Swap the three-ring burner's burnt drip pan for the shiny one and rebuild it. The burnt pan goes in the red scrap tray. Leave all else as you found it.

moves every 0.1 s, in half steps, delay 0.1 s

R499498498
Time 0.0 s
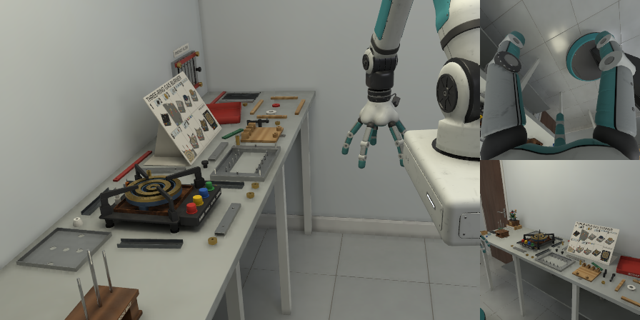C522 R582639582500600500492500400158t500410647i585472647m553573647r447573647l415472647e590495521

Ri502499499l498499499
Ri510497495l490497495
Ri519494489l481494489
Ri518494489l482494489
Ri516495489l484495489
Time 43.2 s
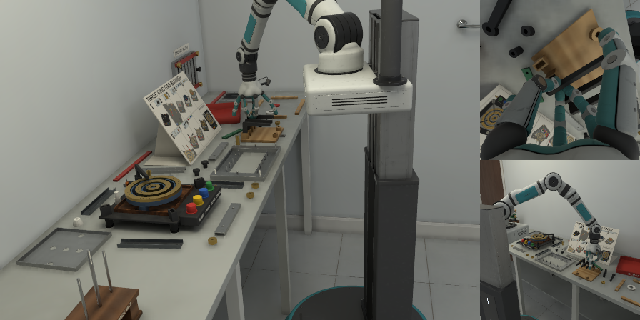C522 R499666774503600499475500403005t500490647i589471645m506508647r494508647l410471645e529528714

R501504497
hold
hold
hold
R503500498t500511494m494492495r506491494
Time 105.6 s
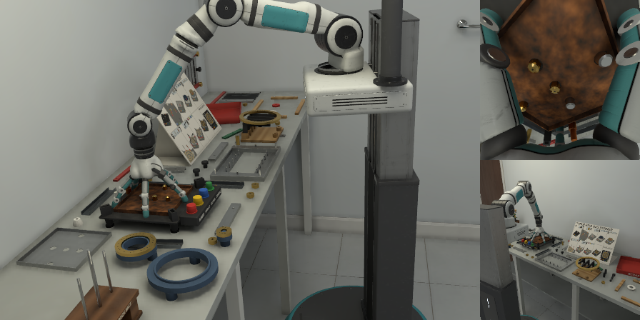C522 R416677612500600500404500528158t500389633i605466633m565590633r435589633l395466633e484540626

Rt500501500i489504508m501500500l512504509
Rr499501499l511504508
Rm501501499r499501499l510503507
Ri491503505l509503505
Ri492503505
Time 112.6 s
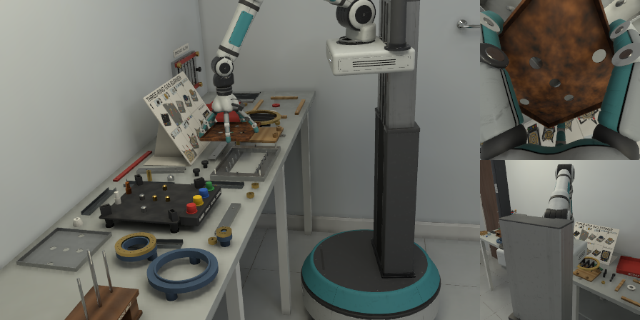C522 R474663718500600500404500528158t500390633i597468638m558585638r441586638l401467637e532518735

R505442516
R509428530500498500500
R511430552500496500500
R515446573500496500500
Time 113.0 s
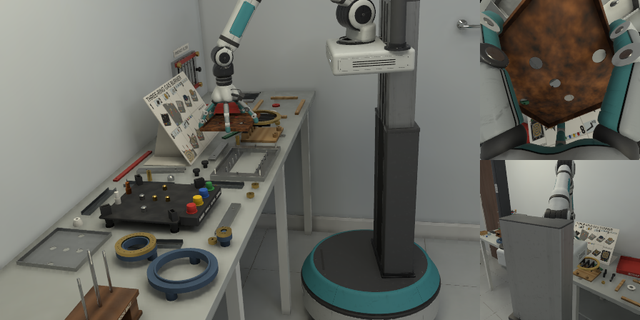C522 R474652721499600500404499527158t500390633i597468638m559585638r441586637l401467637e537510739

R518468597500496500500
R520488612500494500500
R522498620502492499500
R523500622502492499500
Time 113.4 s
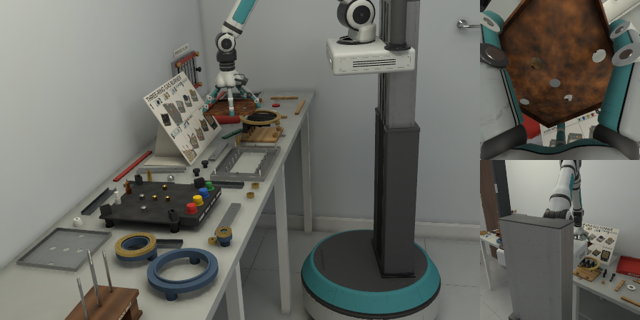C522 R478645741499600500403499523158t500390633i597468638m559585638r441586638l401467637e542503749

R523500622500494500500
R523502622500494500500
R523502622503494501500t500527512i472508510m493473509r507475509
R523502622503494501500
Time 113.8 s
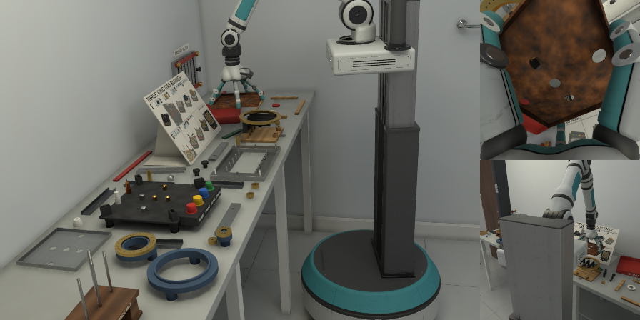C522 R482646767499600499402499518158t500390633i597468638m559585638r441586638l401467637e543501762

R520502621502492499500
R516502622502492499500
R504502622500494500500
R490502621501494502500
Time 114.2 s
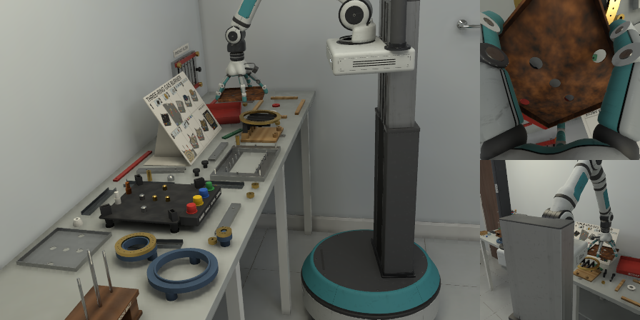C522 R486647793499600500401499512158t500390633i597468638m559585637r441586637l401468637e545502775

R470502615503494501500
R452500609502492499500
R434500599502492499500
R422502590503494501500
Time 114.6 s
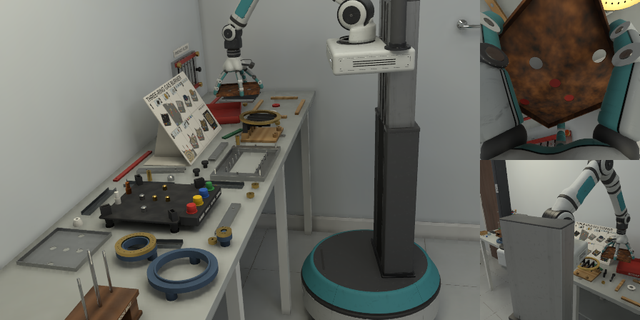C522 R479648821499600499400499506158t500390633i597468638m559585637r441586637l401468637e540513789

R414502581501496502500t500527512m494473509r506475509
R413502577501496502500
R424508563501496502500
R439520549501496502500
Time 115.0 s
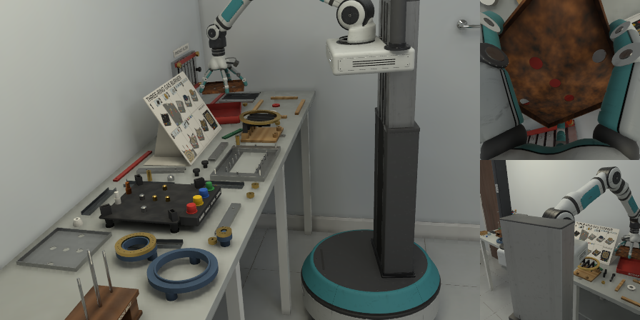C522 R460649839500600500400500502158t500390633i597468638m559585637r441586637l401468637e532530797

R460542534
R477564519502498503500
R491582508
R498584501
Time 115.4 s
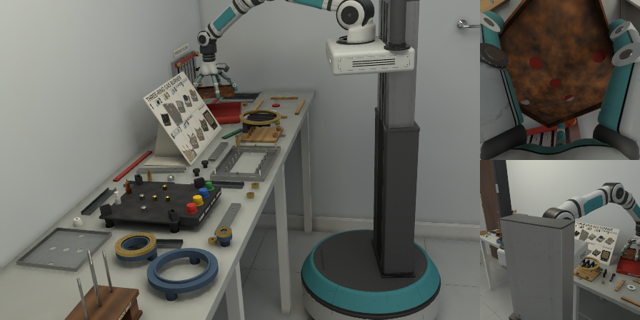C522 R452658845499600500400499501158t500390633i597468638m559585637r441586637l401468637e528543800

R502566499
R502540496
R503516498
R503502498
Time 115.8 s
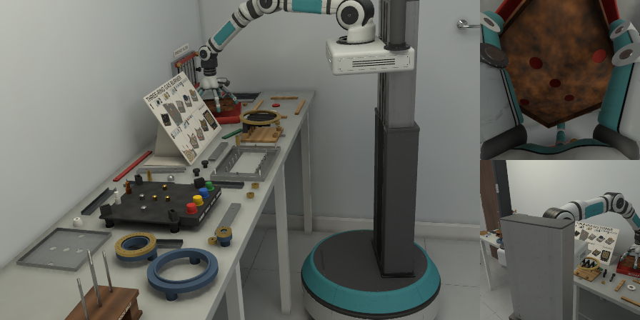C522 R452674845498600500400498500158t500390633i597468638m559585637r441586637l401468637e526555801

hold
Rt500528512m494474509r505475509
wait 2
R502496496
R501496494
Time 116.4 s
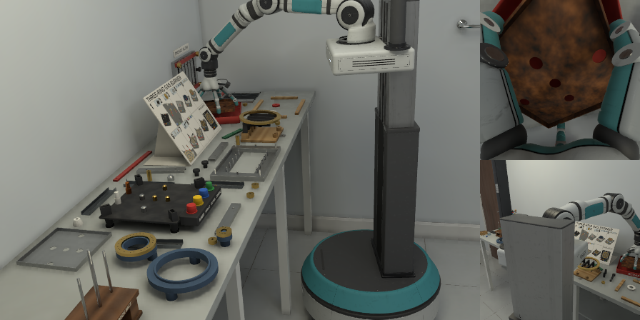C522 R452674845498600500400498500158t500390633i597468638m559585637r441586637l401468637e526555801

hold
hold
hold
R499504503500502500500
R499514506500504500500
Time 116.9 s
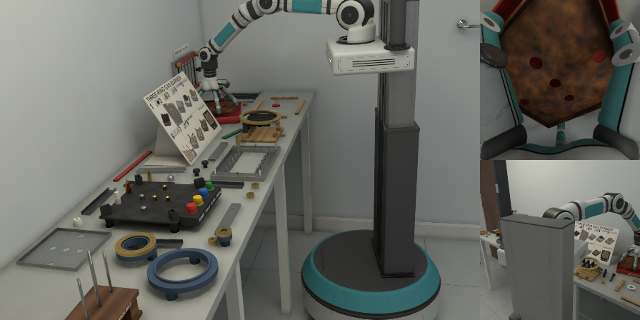C522 R452674845498600500400498501158t500390633i597468638m559585637r441586637l401468637e526555801

R498526504
R501532502
R502532499
R502526499
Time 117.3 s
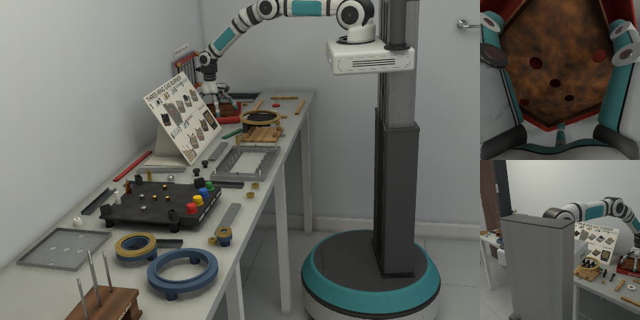C522 R451680846498600500400498502158t500390633i597468638m559585637r441586637l401468637e526561802

R502518499
R502512499
R503506498r504476509l527507511
hold
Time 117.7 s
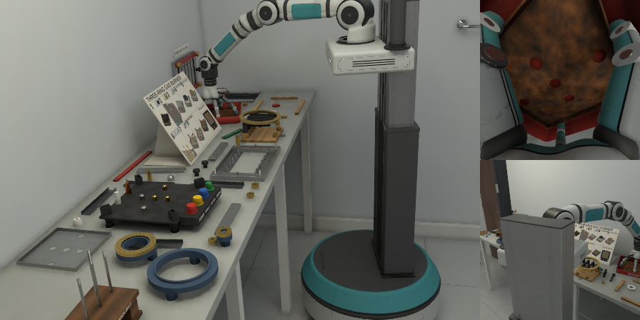C522 R451685846498600500400498502158t500390633i597468638m559585637r441586637l401468637e525566802

hold
hold
R502502499t500514508i486503507m495489506r504489506l513503507
Rt500499500i500500501m500500501r500500501l500500501
Ri501500500m501500500r500500499l499500500
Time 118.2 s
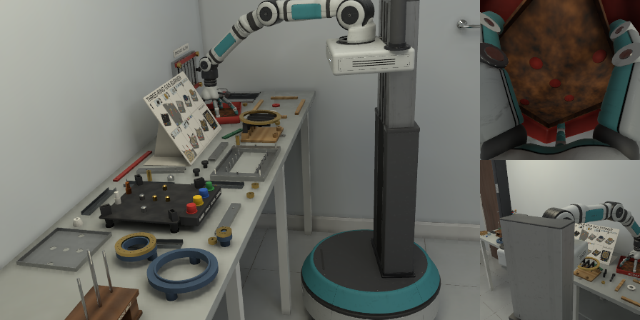C522 R451685846498600500400498502158t500390633i598468638m559586637r441586637l400468637e525566802

Rt500499499i500500499m501500499r500500499l500500499
Rt500500499i500500499m501500499r499500499l500500499
R503498498t500500499i501500499r498501499
R502486499t500497496i505498497m504504497r496504497l496499497
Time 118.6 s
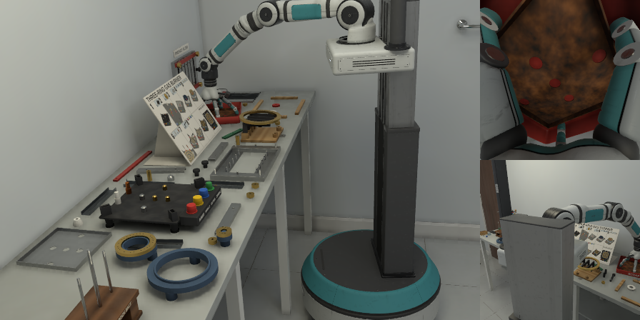C522 R451685846499600500400499502158t500388632i599468636m559587636r441588636l398467636e525567802

R502470499t500498497i503499498m503502498r498502498l498499498
R502450499t500496496i507497496m506505496r495505496l493497495
R503438498t500499499i506498496m505504496r495504496l494498496
R514438496i506498497r495503497
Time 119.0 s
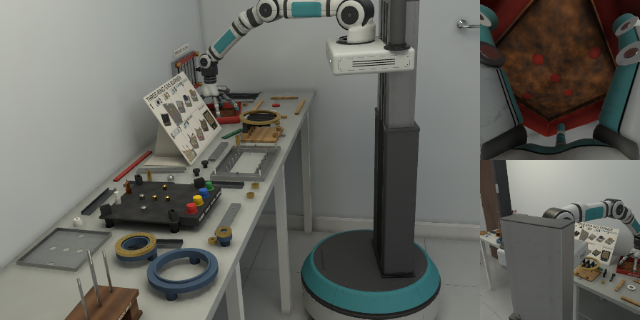C522 R451678846498600500400498502158t500385628i605466633m564591633r436592633l395466633e526558802

R531444493t500501501m502501498
R557456486
R581466479i501500499m502501499
R601470473
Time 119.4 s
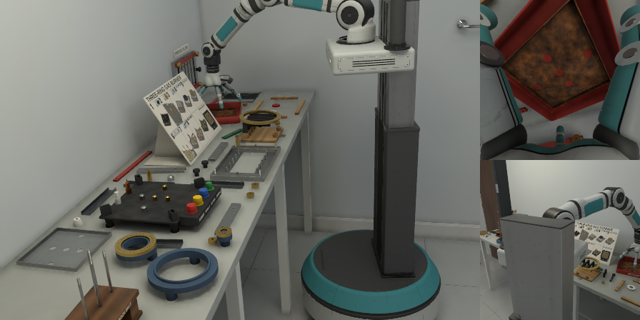C522 R457668844498600500400498502158t500385628i609464631m566592632r433594631l392465632e529544801

R612468471
R618468470
R615468469
R607472472
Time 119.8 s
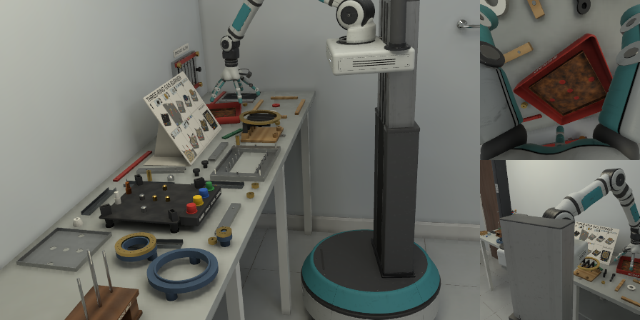C522 R483661838497600501400497502158t500385629i609465631m568594630r432594630l392465632e541519799

R593476476
R567482482
R542488488
R520494495
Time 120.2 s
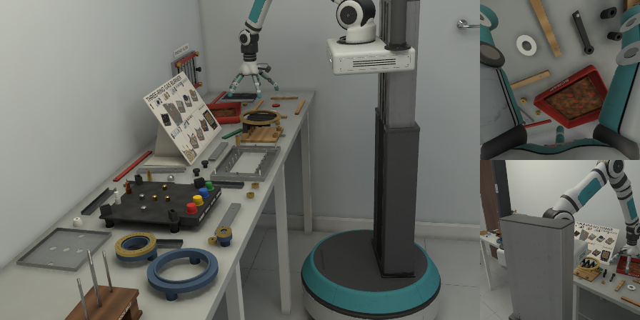C522 R500657833498600500400498502158t500385629i609465631m568594630r432594630l392465632e548510797

hold
hold
R503500498
hold
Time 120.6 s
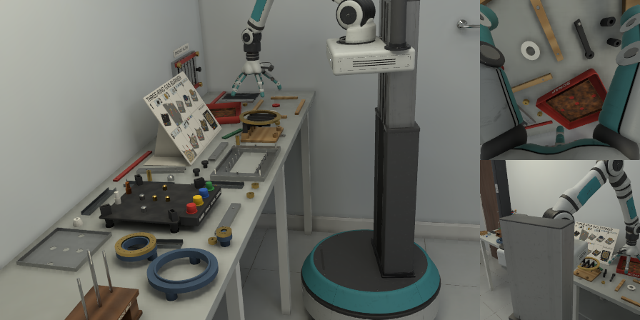C522 R502656833498600500400498502158t500385629i609465631m568594630r432594630l392465632e549510797

B500503500
B501508500
B503513500
B504518500
